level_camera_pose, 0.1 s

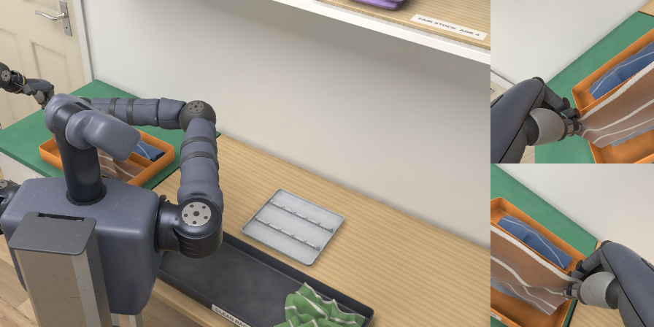R -371 978 1322, -7 99 15, 46 -10 88, 0, tips 14 45 125, 20 55 127, 3 49 126, -12 47 122, -28 49 110. L -583 978 1462, 8 99 11, -56 14 -82, 0, tips 16 -47 124, 23 -55 127, 3 -45 124, -12 -47 122, -28 -49 109. Camera 1183, 3 62 78, 100 -5 0
R407744580493599515546490588000t500500500i500500500m500500500r500500500l500500500 L354744616508599511444514418000t500500500i500500500m500500500r500500500l500500500

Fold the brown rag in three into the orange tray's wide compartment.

R408745581t506535482i499478490m502490494l500501499 L355745617508599511444514418000t503467483i496524489m502507496
